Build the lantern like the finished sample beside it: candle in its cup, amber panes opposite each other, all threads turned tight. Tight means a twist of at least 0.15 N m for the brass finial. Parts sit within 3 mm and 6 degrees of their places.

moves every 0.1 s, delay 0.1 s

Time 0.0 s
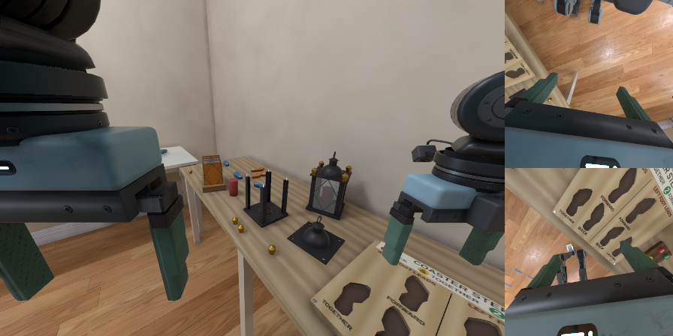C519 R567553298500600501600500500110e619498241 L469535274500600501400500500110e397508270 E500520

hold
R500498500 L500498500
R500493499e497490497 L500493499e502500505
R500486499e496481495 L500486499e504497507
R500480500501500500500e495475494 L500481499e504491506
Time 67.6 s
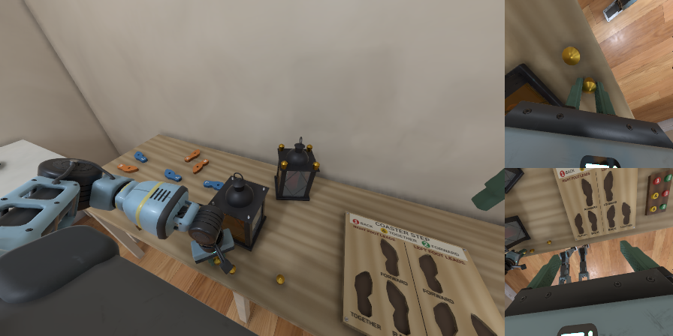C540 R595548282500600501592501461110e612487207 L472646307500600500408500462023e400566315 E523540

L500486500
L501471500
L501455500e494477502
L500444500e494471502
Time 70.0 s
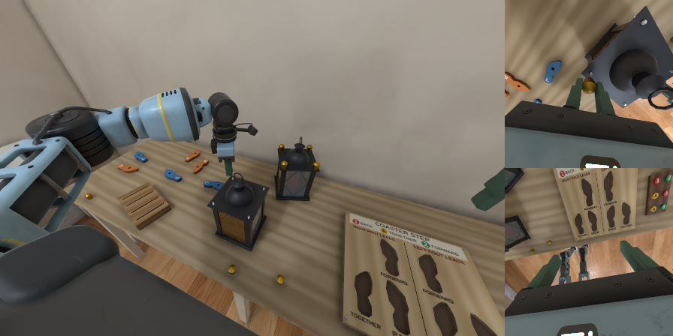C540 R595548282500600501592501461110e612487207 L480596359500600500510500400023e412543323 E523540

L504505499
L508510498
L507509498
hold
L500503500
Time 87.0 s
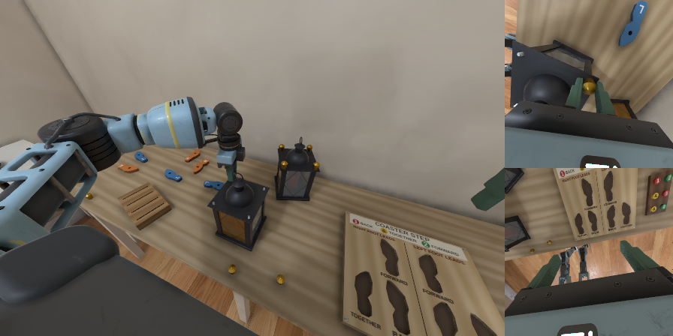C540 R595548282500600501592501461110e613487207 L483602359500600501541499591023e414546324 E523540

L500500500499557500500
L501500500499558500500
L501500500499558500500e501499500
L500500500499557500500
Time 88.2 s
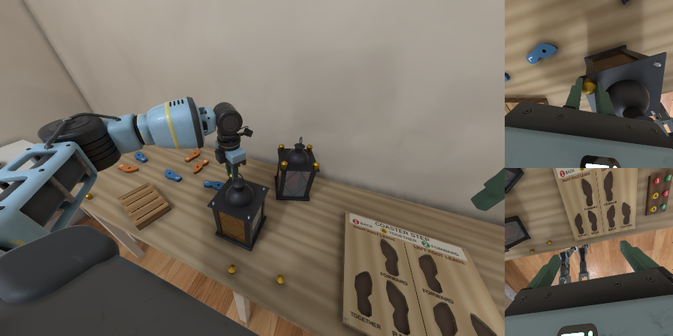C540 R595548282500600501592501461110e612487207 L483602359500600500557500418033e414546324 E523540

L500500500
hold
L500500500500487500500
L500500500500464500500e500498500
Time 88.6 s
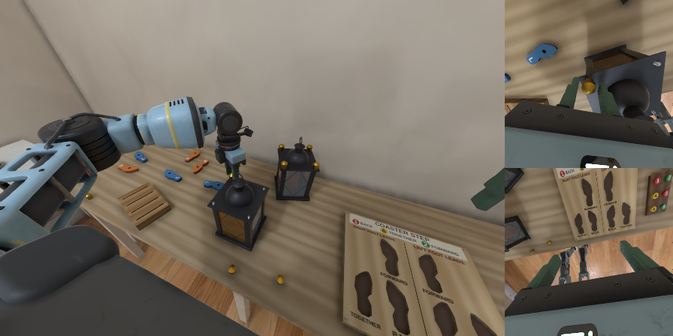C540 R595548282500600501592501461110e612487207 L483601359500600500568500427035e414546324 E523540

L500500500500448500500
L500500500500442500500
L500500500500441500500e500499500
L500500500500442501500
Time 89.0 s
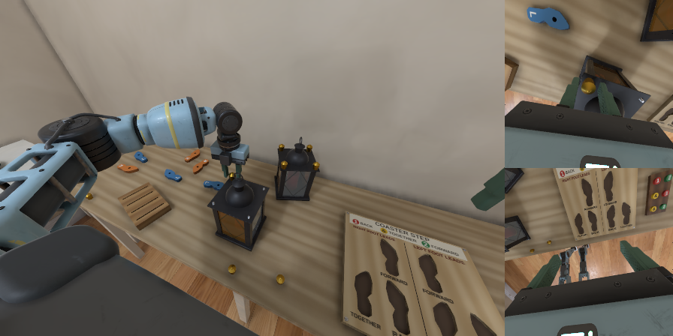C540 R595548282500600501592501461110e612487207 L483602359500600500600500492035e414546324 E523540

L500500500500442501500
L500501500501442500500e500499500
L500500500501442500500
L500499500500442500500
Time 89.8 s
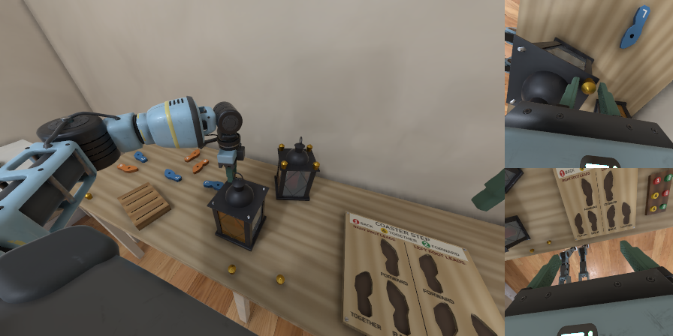C540 R595548282500600501592501461110e612487207 L483601359500600500496500600035e414546324 E523540

L500500500500494500464
hold
hold
hold
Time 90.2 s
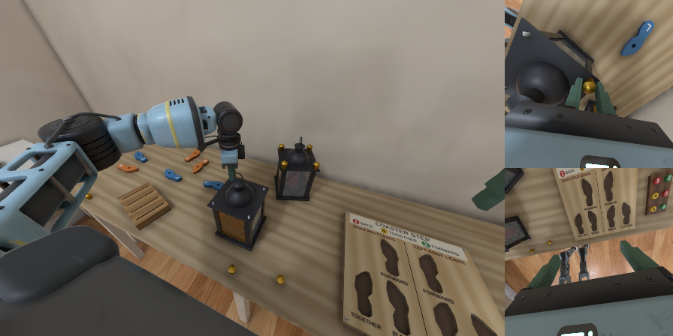C540 R595548282500600501592501461110e612487207 L483601359500600500495500600023e414546324 E523540

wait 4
L500500500500524500500e498498499
L500500500500548499500
L500500500500557499500
L500500500500558500500e500499500
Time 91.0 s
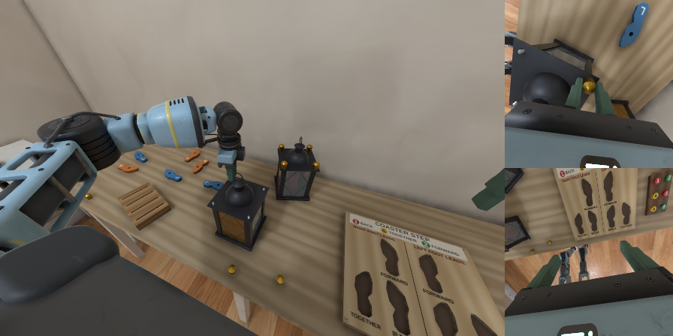C540 R595548282500600501592501461110e612487207 L483601359500600500538500592023e414546324 E523540

L500500500499558500500
L500500501499558500500
L500500501499558500500e500499500
L500500501499558500500
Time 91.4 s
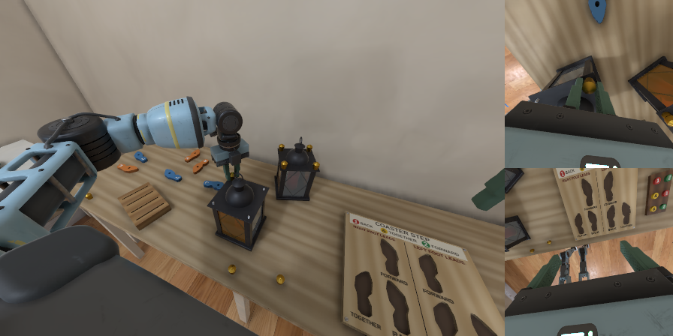C540 R595548282500600501592501461110e612487207 L483601359500600500595500531023e414546324 E523540

L500500501499559500500
L500500501500559500500e500499500
L500500500500559500500
L500500499499555500500
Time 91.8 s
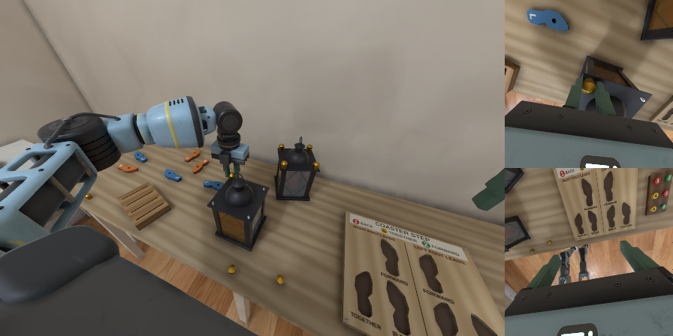C540 R595548282500600501592501461110e612487207 L483601359500600500580500440024e414546324 E523540

L500500500499536500500
L500500500
hold
hold
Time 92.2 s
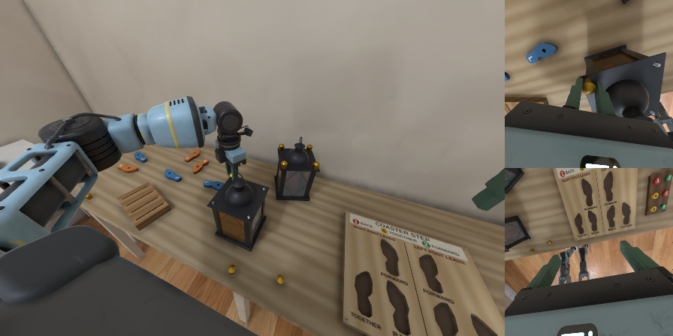C540 R595548282500600501592501461110e612487207 L483601359500600500558500418023e414546324 E523540

L500500500500501500514
hold
hold
hold
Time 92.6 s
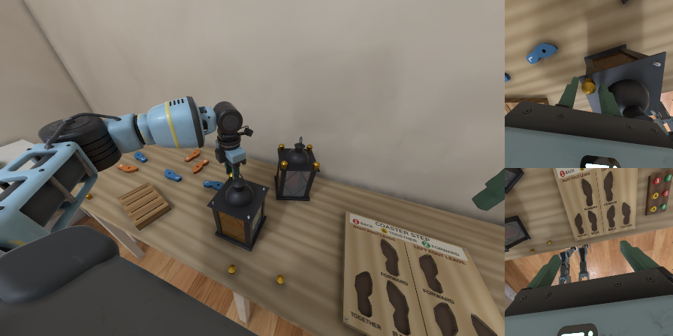C540 R595548282500600501592501461110e612487207 L483601359500600500557500418037e414546324 E523540

L499493499
L496479497e495488498
L487474488500489500500e483486494
L473482475500470500500e466491487
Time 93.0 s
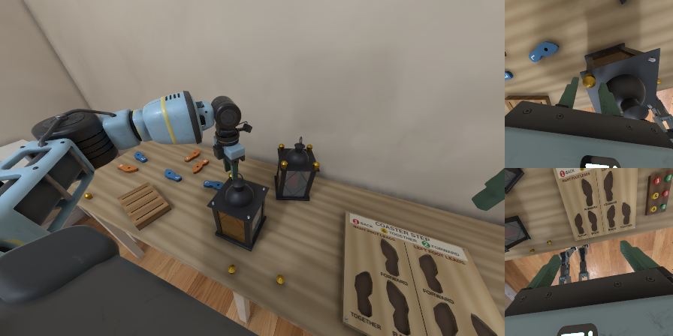C540 R595548282500600501592501461110e612487207 L480594357500600500562500422037e411543323 E523540

L463491465500456500500e455496481
L460492463500450500500
L461496461500448500500
L466499460500448500500
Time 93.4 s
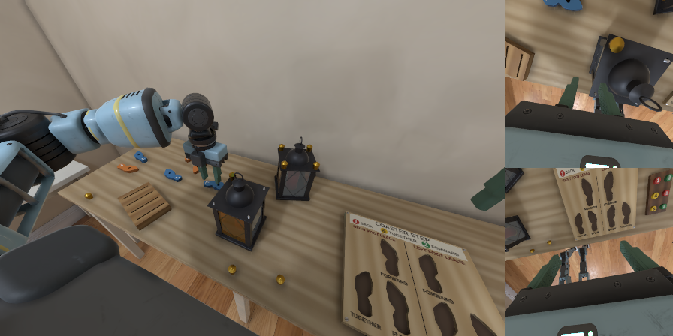C540 R595548282500600501592501461110e613487207 L462591339501600501599499490037e392542313 E523540

L475506459499450501500
L488514459499452501500e481502485
L500521461500453501500
L512524467500455500500
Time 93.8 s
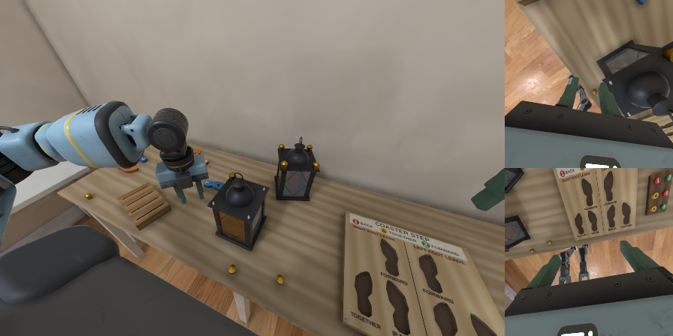C540 R595548282500600501592501461110e613487207 L458598322500600501582500557037e383543307 E523540

L520526472499457500500
L524528476499458500500
L526528478500458500500e526509518
L527528478500457500500
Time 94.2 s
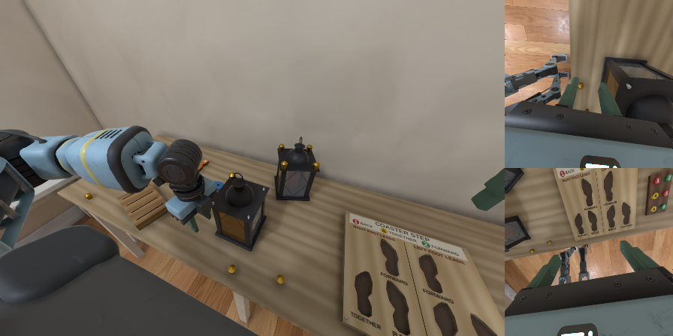C540 R595548282500600501592500461110e612487207 L469610312500600500533500594037e390548312 E523540

L527527478500456500500
L527529478500456500500e532528514
L528533478500461500500e533536511
L528538478500467500500e535536509
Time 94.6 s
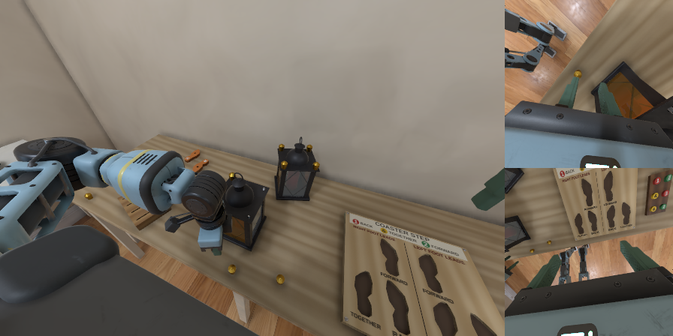C540 R595548282500600501592500461110e612487207 L479621304500600500480500598037e404559319 E523540

L520538483500479500500e527528504
L509533491500491500500
L502521498
hold
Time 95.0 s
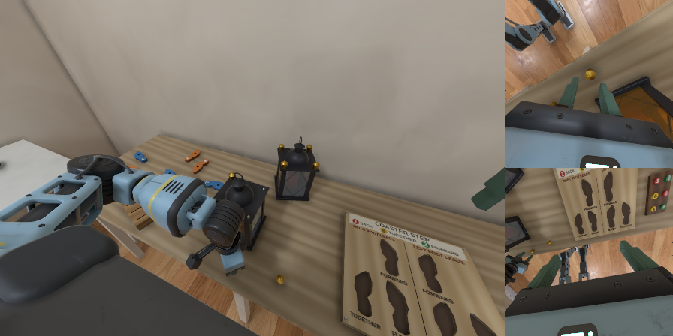C540 R595548282500600501592501461110e613487207 L485635299500600500461500592037e412568320 E523540

L500501500
L500500500
hold
L500505501
L499513502
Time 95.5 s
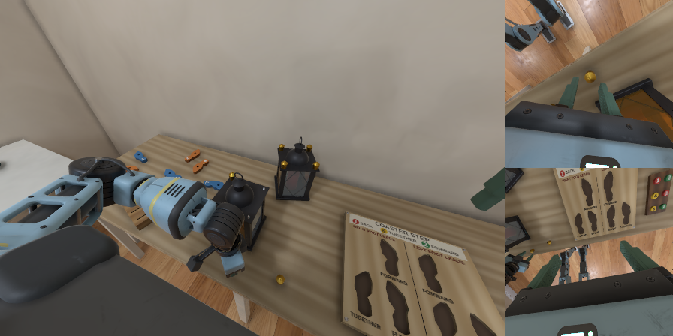C540 R595548282500600501592501461110e612487207 L485636300500600500461500592037e411569320 E523540

L499518501
L499518501
L499517500
L499516500
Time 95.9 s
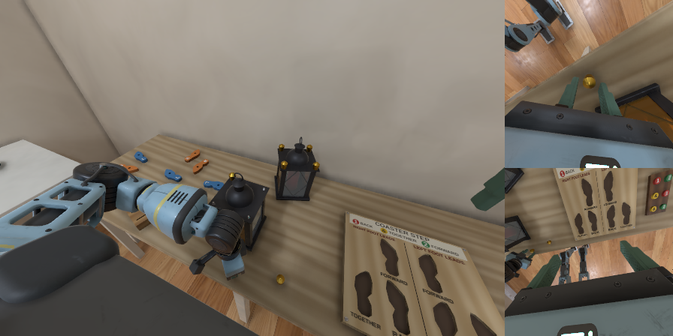C540 R595548282500600501592501461110e612487207 L484644300500600500461500592037e411572318 E523540

L500511500
L500505500
hold
L500500500
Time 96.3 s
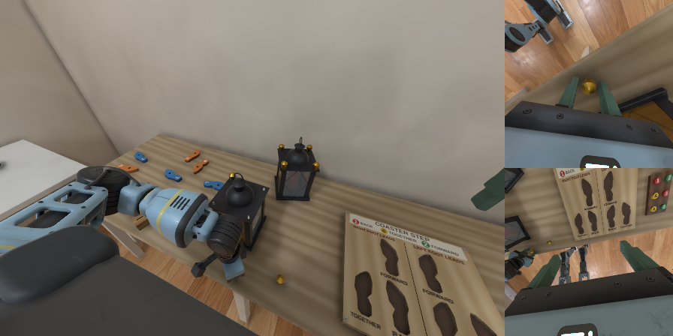C540 R595548282500600501592501461110e612487207 L484647300500600500461500592037e412574318 E523540

L500500500501500500462
hold
L500500500
hold
L500499500
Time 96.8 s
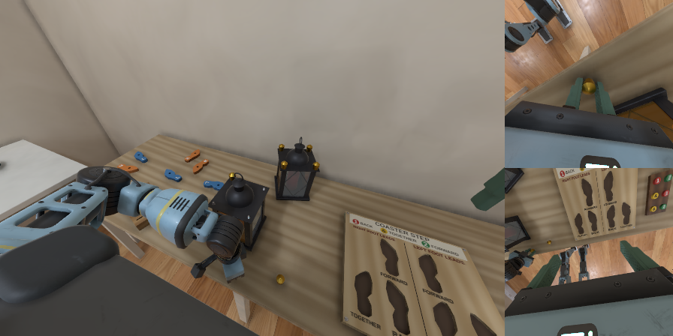C540 R595548282500600501592501461110e612487207 L484647300500600500461500592023e412574318 E523540

L500488501
L501471501
L501454500500486500500e497478507
L501442500499468500500e497475507
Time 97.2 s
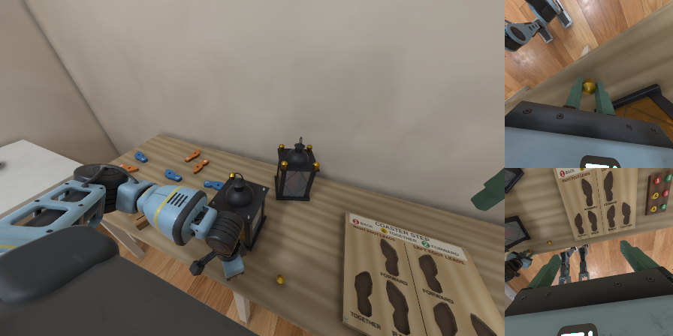C540 R595548282500600500592501461110e612487207 L485636300500600501455500589023e411569319 E523540

L501435500499455500500e498475506
L501434500500449501500e501475506
L501435502500448501500e504472506
L503435506500447501500e507469506
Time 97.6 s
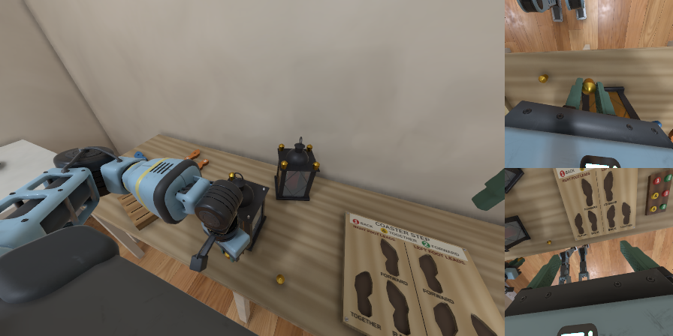C540 R595548282500600501592501461110e612487207 L485611300500600500412500547023e411557322 E523540

L509442518500447500500e509471506
L517451532500447500500e513474506
L522468545500447500500e517482506
L527483555500447500500e521489506
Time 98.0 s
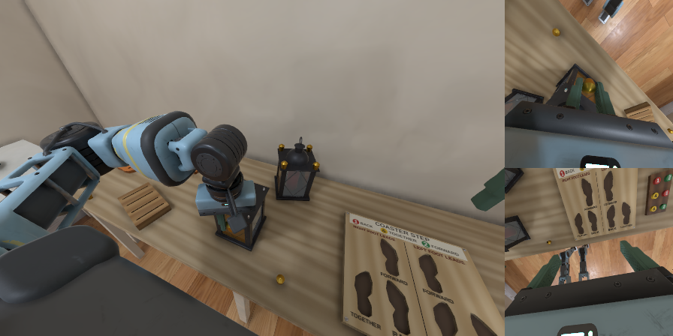C540 R595548282500600501592500461110e612487207 L489588310500600500404500470023e416546324 E523540

L528496558500448501500e526495506
L528500559501448501500
L526508556502450500500
L523516550502454500500
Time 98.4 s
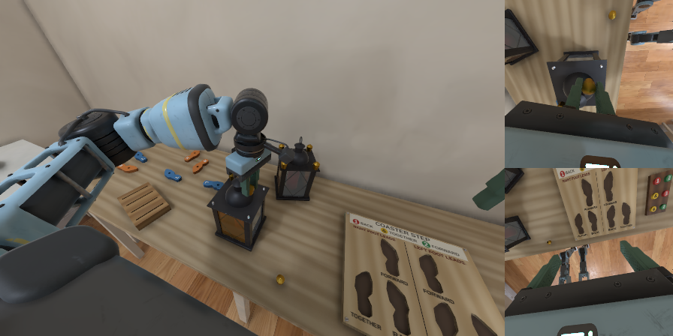C540 R595548282500600501592500461110e612487207 L501585334500600499453499412023e427545327 E523540

L517523536502469500500
L509526520501487500500
L503520508
hold
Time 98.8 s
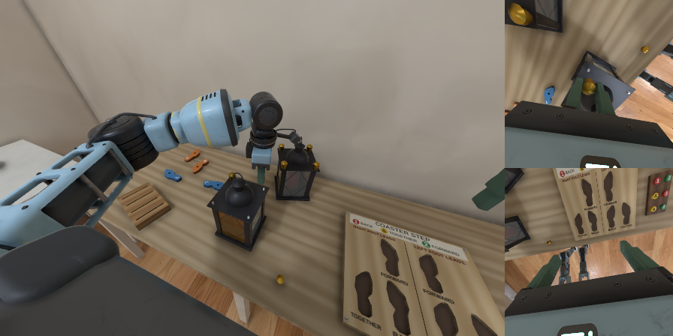C540 R595548282500600500592500461110e612487207 L507595347500600499488499401023e433549327 E523540

hold
L500501500
hold
L504505499
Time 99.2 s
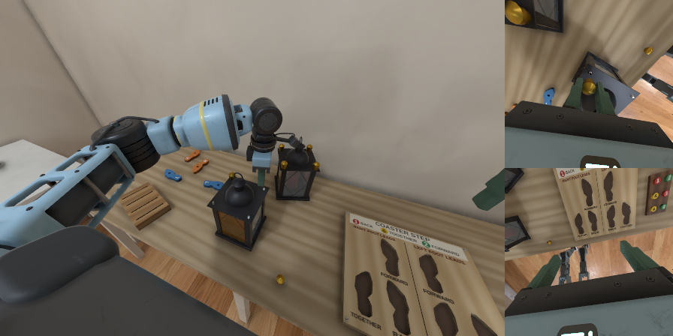C540 R595548282500600501592501461110e612487207 L507595347500600500488500401023e433550327 E523540

L509510497
L509510497
hold
L500502501501500500500e500497500
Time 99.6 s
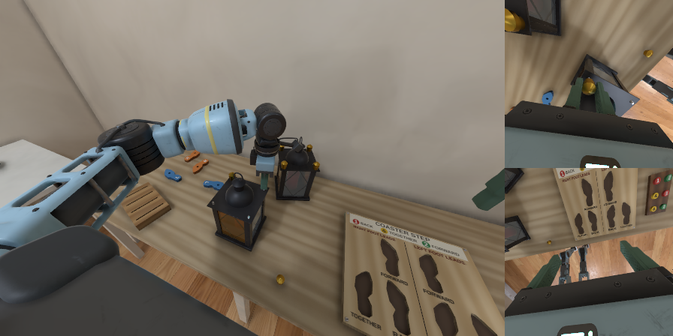C540 R595548282500600501592501461110e612487207 L510598346500600500488500401023e436551327 E523540

L499504501
L500506500
L500507499
L500504500
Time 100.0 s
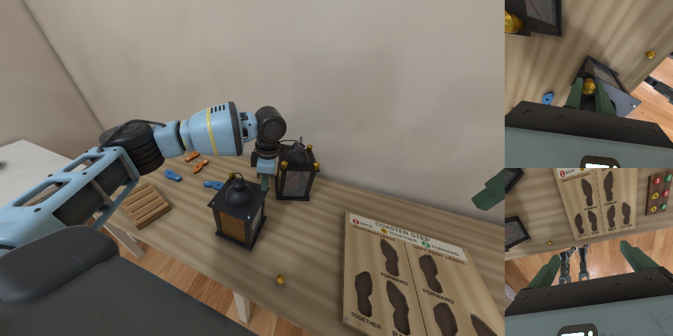C540 R595548282500600501592501461110e612487207 L510601346500600500488500401023e436552327 E523540

hold
hold
L501502500499525500500
L501502500499549500500
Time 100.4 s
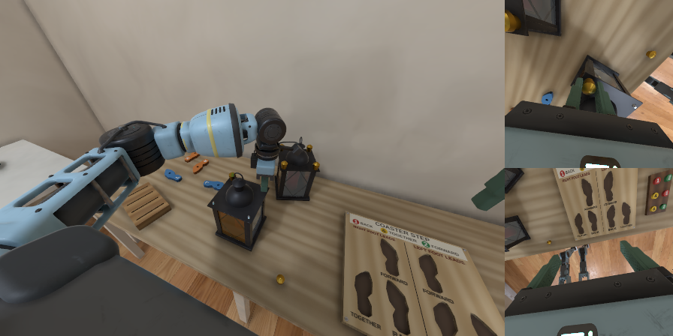C540 R595548282500600501592501461110e612487207 L510601347500600500484500401023e436552327 E523540

L500502499499559500500e499498500
L500502499499560500500
L500502499499561500500
L500502500499561500500e500498500
